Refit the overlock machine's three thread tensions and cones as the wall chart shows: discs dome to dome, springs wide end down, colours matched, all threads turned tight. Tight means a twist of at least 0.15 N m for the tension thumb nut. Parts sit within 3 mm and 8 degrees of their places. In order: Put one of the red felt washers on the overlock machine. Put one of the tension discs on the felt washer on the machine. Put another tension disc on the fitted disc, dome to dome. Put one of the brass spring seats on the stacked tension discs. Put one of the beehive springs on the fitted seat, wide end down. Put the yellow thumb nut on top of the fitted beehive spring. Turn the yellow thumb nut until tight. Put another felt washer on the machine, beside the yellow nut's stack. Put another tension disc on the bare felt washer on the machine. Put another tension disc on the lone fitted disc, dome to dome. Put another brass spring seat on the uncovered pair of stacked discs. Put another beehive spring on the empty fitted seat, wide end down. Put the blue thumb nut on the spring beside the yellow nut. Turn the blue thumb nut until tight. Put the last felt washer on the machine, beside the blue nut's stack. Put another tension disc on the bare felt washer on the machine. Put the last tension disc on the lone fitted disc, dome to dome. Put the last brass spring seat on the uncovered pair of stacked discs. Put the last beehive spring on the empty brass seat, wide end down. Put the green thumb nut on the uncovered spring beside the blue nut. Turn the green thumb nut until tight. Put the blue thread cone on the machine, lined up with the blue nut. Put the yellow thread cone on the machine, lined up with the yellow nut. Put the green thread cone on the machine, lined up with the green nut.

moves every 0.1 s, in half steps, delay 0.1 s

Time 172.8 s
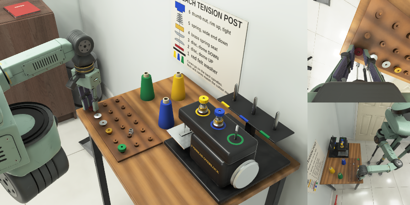C536 R435666484500600500585500447024e369613423

hold
R500492500
R500482500
R503468499500504500500
R511458493500508500500
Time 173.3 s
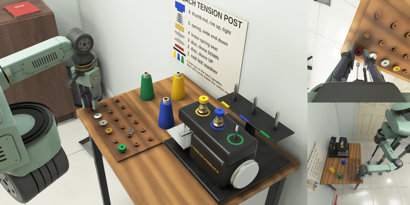C536 R435664484500600500584500446023e369612423

R529450480500508500500
R546448467500508500500
R565446454498508499500
R576448447498508499500
R579454443498508499500
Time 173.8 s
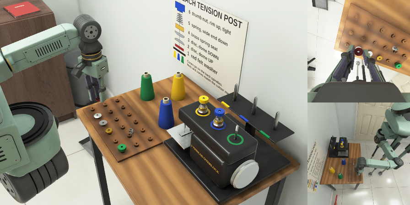C536 R447650476500600500580500440023e372606426

R580456441500510500500e536452524
R582460440500510500500e539436521
R585460439498508499500e547440523
R584464441498508499500
R581466442499508497500
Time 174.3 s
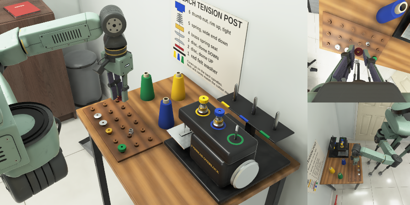C536 R468639460499600500575501434023e382592433

R584466441499508497500
R584466441498508499500
R585468439500508500500
R584470441501508498500
R584470441499508497500
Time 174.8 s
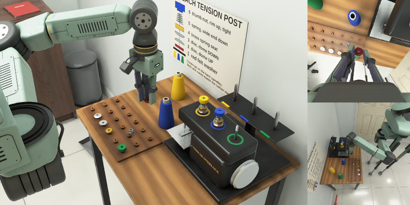C536 R491630444500600500570501428023e400584440

R584472441498508499500
R585472439500508500500e594482515
R585474439500508500500e596482510
R585476439501508498500e592478502
R587478438501510498500e594476494
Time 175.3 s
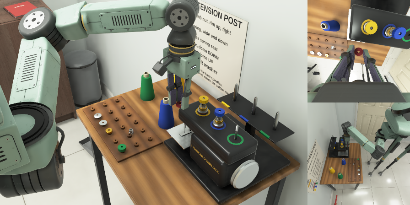C536 R514622428499600500564501423023e424578445

R585480439499510497500
R585480439498508499500
R579484443500508500500
R576490445501508498500
R565500456501508498500
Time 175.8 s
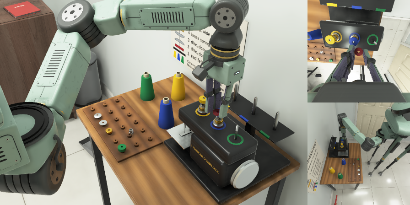C536 R534617413499600500558500419023e450573441

R548506467501508498500
R527512481501508498500
R512512489499508497500
R503508497
R502504501500502500500
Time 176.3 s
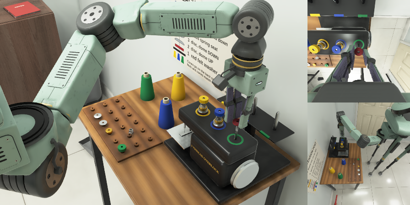C536 R545619405500600500552500415023e462573438

hold
hold
R500506500
R498512499
R498524499
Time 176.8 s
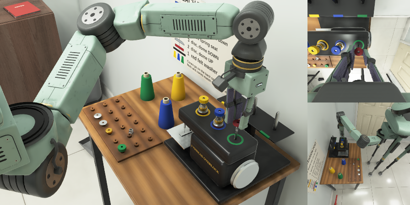C536 R545620405500600500551500414023e463574438

R499532502
R500540500
R500542500
R500536500e498510506
R500524500e497504503
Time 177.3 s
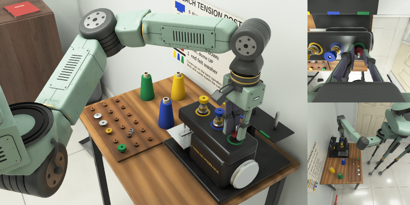C536 R545630405500600500551500414023e463578440

R500514500
R500508500500500500513
hold
R500500500
hold
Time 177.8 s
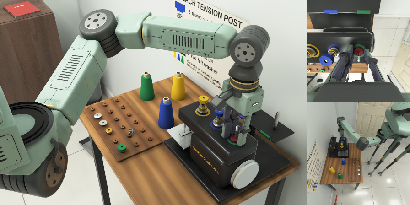C536 R545632405500600500551500414034e463579440

hold
R500488500500496500500
R500470500500494500500
R497448503
R492434506500496500500
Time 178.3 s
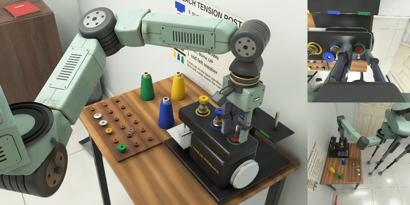C536 R545628405500600500554500416036e462577440

R476418515500494500500
R460412527500494500500
R441428540500494500500
R425452550
R413476556499496502500e407496514
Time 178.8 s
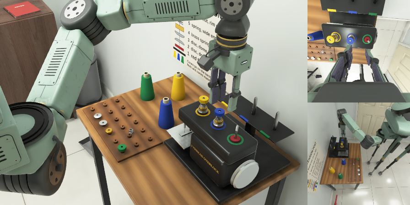C536 R535608412501600500558500418036e453570439

R410494559499494502500
R407510561499494502500
R409522561499494502500
R412532560
R412536558499496502500
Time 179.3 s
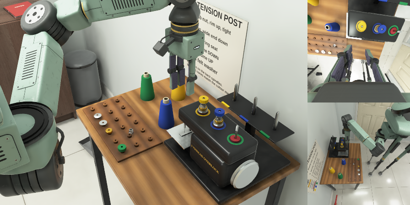C536 R513608426501600500561499421036e428573443

R412540558499494502500e407536495
R415544557501494503500e407532487
R415548557502494501500e406512472
R415550555e410512467
R417550555499496502500e419526472
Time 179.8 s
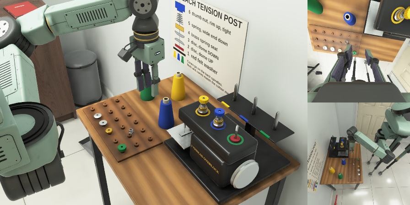C536 R488621443501600500565500424036e403582440

R422552553499494502500
R422556553500494500500
R421558550502494501500
R423560551501494503500
R423562551499494502500
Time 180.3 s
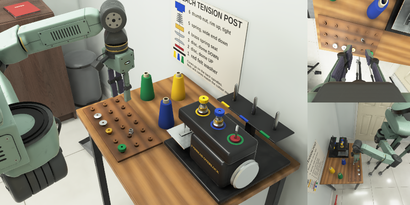C536 R469634456501600500568499427036e383592433

R425564550500494500500
R428564548502496501500
R434564544502496501500
R442560536502494501500
R455554530502494501500
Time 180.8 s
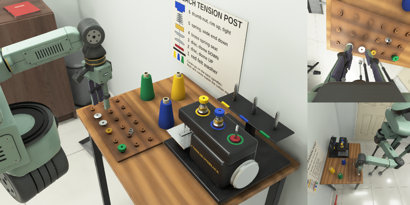C536 R447653470500600499572499431036e371604425

R470546522502494501500
R484534512
R494520504500496500500
R498510499
R500504500
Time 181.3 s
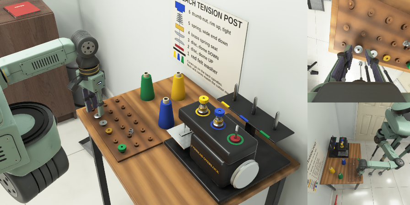C536 R441662474500600500575499434036e368610422

hold
hold
R500514500
R500528500
R500524500
R500510500500500500482
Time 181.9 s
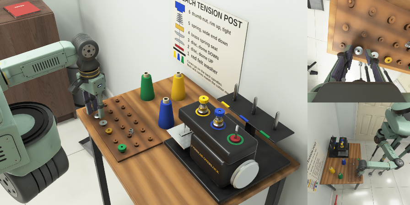C536 R441666474500600500575500434036e367611422

hold
hold
hold
R500500500
hold
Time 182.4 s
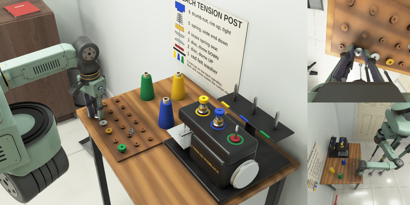C536 R441667474500600500575500434026e367612422

hold
R500500500500500500504
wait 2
R500492500
R500482500
R505468497500502500500
R513458492500506500500
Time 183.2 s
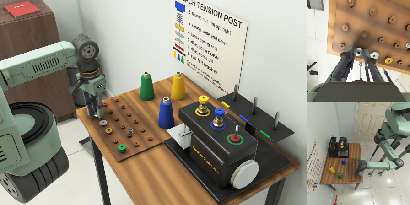C536 R442664474500600500575500434025e367611422

R532452479500506500500
R551450466499506502500
R566448456499506502500
R577450449500506500500
R582450446500506500500
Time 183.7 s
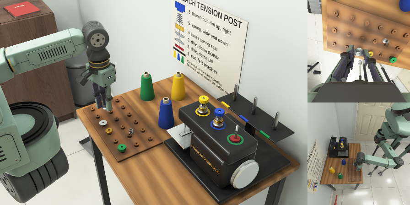C536 R454651466499600500571501430025e372604426

R585452445498506499500
R583456445498506499500
R583456443499506497500
R585458443499506497500
R587460444498506499500
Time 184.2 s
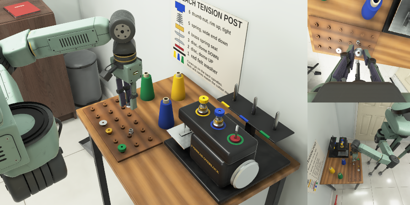C536 R474640452500600500568501426025e387595436

R587460444500506500500
R585462443500506500500e581460524
R586462441499506497500e584460519
R585464443499506497500
R587464444501506498500
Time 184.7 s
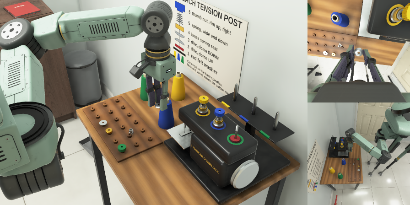C536 R497629437499600500564500423025e409584443

R587468444500506500500
R590468443500506500500
R588472442501506498500
R590472441499506497500
R585478443499506497500e595476480
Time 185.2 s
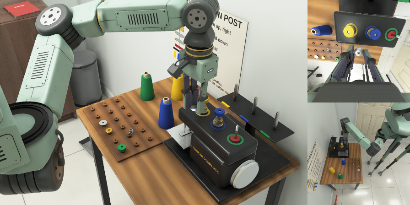C536 R523620420499600500559501419025e436576444

R585484443500506500500e592478475
R577490449501506498500
R563502459501506498500
R545514472501506498500
R526518483501506498500
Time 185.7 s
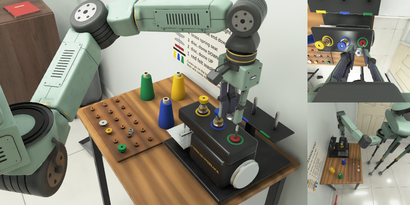C536 R543617406499600500554500416025e459572438

R511518493501506498500
hold
hold
hold
hold
R500506500
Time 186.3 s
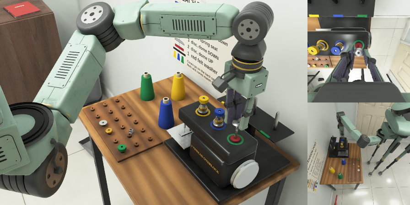C536 R545620405500600500551500414025e462573438

R499514502
R499522502
R500528500
R501536498
R500540500
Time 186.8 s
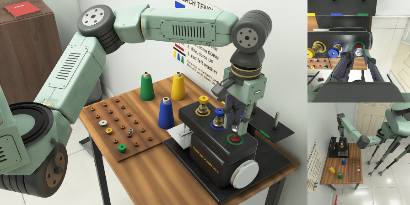C536 R545625405500600500551500414025e462575439

R500534500
R500522500
R500512500
R499508502500500500510
hold
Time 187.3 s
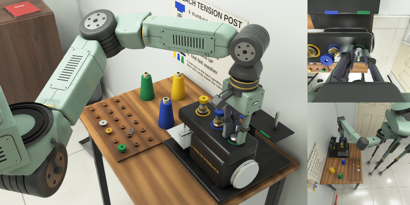C536 R545632405500600500551500414025e463579440

hold
hold
hold
hold
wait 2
R500486500500498500500
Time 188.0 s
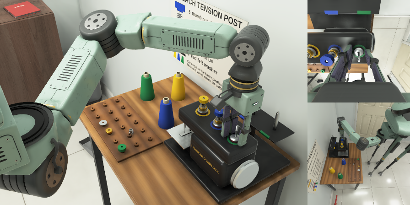C536 R545632405500600500551500414035e462579441

R500470500500496500500
R496450501
R489434507500498500500
R471422518500498500500e468462494
R450418530500496500500e446462498
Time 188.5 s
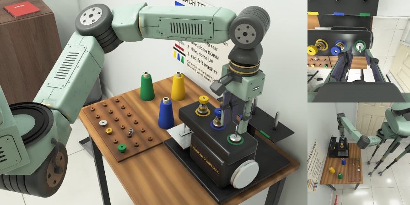C536 R544623406500600500553500415035e461575439

R430436543e427476506
R415460550499498502500
R407482554499498502500
R401498559499496502500
R405512556
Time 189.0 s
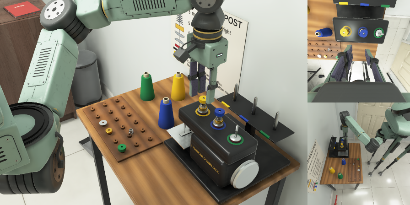C536 R523608418501600500556500417035e441570441

R406522556499498502500
R409530555499498502500e403532502
R406536556499496502500e401534496
R409538555e402536490
R411542554499498502500e402514473
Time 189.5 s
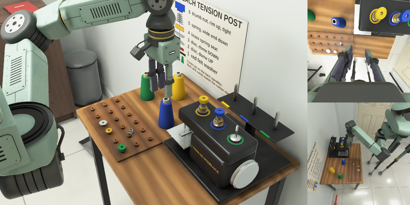C536 R498615433501600500558499419035e414579443

R410548553e402516466
R412550552502496501500e411532469
R417554549e422548473
R420558548499498502500e429546471
R420562546499496502500e433548468
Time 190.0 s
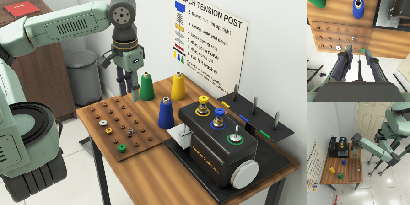C536 R474629447501600500560500420035e389587436

R422566547
R427570544502498501500
R432572541502498501500
R440574536
R451574528499496502500
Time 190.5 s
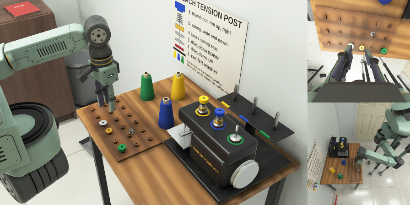C536 R456645458501600500561500421035e373601427

R467566519
R479554512502496501500
R492536506
R497524501500498500500
R500510500500498500500
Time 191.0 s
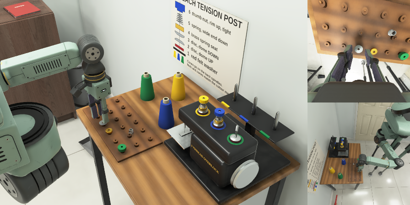C536 R448662463500600500564500423035e368610422

R500504500
hold
hold
R500512500
R500524500
R500520500
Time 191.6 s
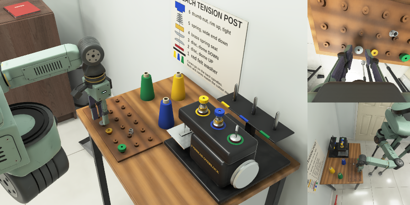C536 R448663463500600500564500423035e368611422

R500508500500500500483
hold
R500502500
hold
hold
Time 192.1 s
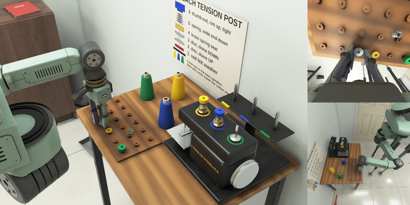C536 R448666463500600500564500423026e368613422

R500494500
R500484500
R505468497500502500504
R513458494500504500500
R531450481500504500500
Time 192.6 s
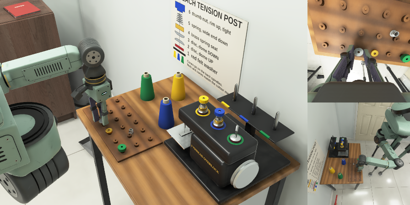C536 R448663463500600500564500423025e368611422

R551448470
R568444459500502500500
R580444452500504500500
R583448451500504500500
R588448448498504499500
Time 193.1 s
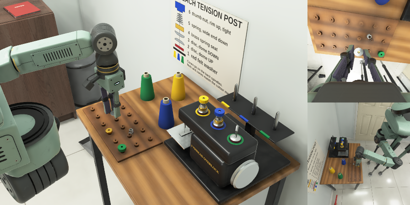C536 R462649454500600501562500421025e376602430

R585452450498504499500
R588452448
R588454448500502500500
R589456446500504500500
R588460448499504497500
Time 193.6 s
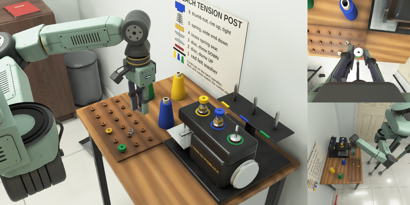C536 R486635440499600500559501419025e398591441

R590460449
R590460447501502498500
R591462445500504500500
R591464445e599460498
R591466445499504497500e597464491
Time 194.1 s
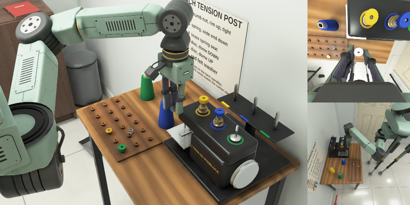C536 R510624426499600500557501418025e424580445

R593468446501504498500e599468485
R591472445501504498500
R588480448
R580488454501504498500
R567502462
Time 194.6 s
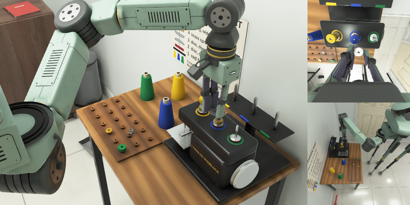C536 R534616411499600500554500416025e451572441

R549512472501504498500
R526518485
R510518495498502499500
R502512501498502499500
hold
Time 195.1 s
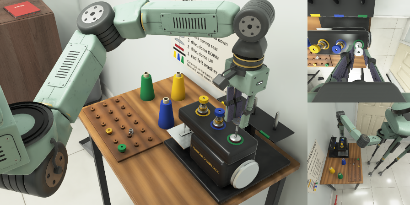C536 R545619405500600500552500415025e463573438

hold
hold
R500506500
R500512500
R500520500
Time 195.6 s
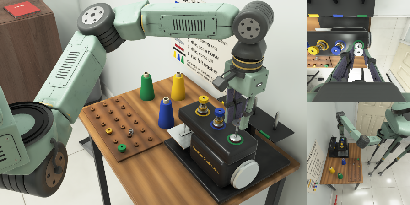C536 R545620405500600500551500414025e463574438

R498526499
R498530499
R500534500
R502530501
R500524500
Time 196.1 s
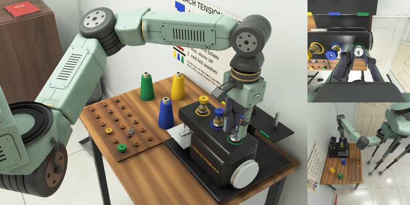C536 R545628405500600500551500414025e463577440

R500514500
R500506500500500500510
hold
hold
hold
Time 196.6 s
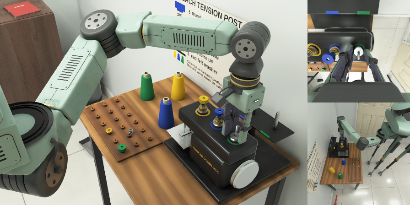C536 R545631405500600500551500414035e463579441

hold
R500488500
R499470502
R492450504e490470491
R482438509
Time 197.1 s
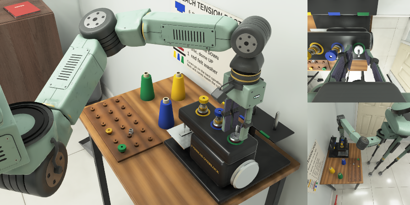C536 R545626405500600500551500414035e463578440

R460436521
R437446532
R420470542
R410492547
R410512547
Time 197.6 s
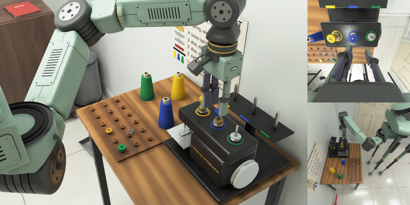C536 R533614411500600500551500414035e449572441

R410522547
R410530547
R414536546e405530503
R414540546
R415542544
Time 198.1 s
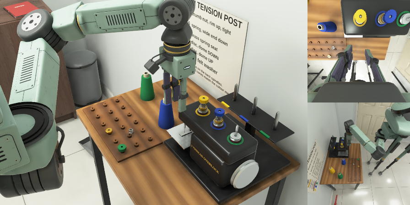C536 R507621425500600500551500414035e423579445

R417546543e409538490
R418548541e404514473
R418550541e406510466
R421550542502500501500e415530469
R421554542e422542469
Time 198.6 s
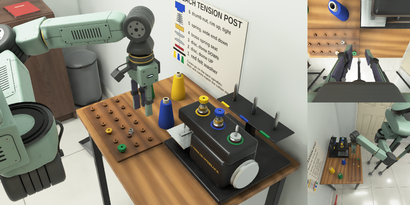C536 R484633436500600500551500414035e398586440

R422556540
R425558539
R425560539
R432560535
R440558531
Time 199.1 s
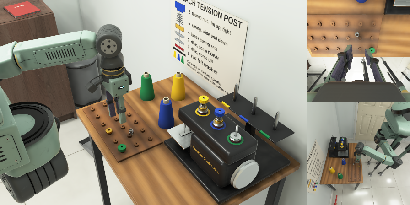C536 R464649447501600500551500414035e377599430

R452556527
R467546517
R482532509
R493520502
R497510501
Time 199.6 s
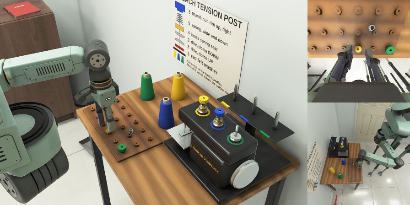C536 R454661452500600500551500414035e369608423

hold
hold
hold
R500514500
R500526500
R502522501
